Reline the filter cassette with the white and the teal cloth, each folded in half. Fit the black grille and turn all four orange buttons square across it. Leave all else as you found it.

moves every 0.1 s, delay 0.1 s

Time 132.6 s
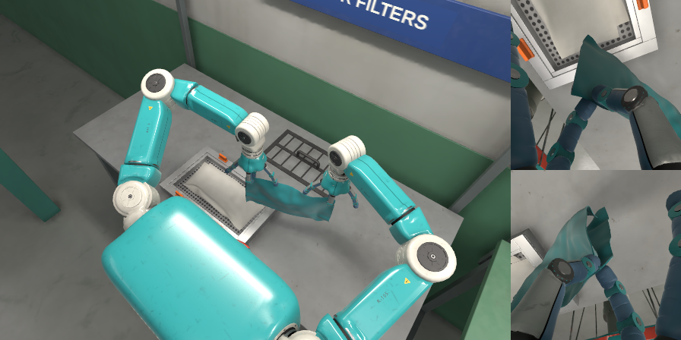C554 R557707377500600500472500404000t500496624i576500622m500509623r424500622e591665314 L499707394500600500528500596000t500505622i584500618m500492622r425500622e434650428

R499499501 B504527565
B504530563
B504533557
B505535553
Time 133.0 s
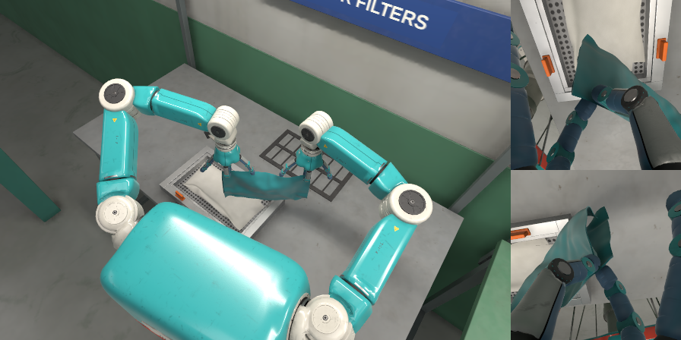C554 R540707398500600500496500400000t500496624i576500622m500509623r424500622e588665345 L480707400500600500504500600000t500505622i584500618m500492622r425500622e409650417

L500498499 B506538557
B508540550
B509542539
B509544527
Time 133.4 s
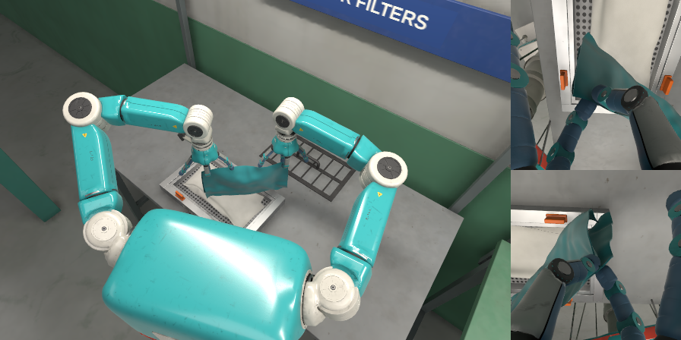C554 R523707411501600500517500401000t500496624i576500622m500509623r424500622e581665369 L463707400500600500483500599000t500505622i584500618m500492622r425500622e391650402

B508546517
B507547509
L500499499 B506548501
R501498498 B505549494
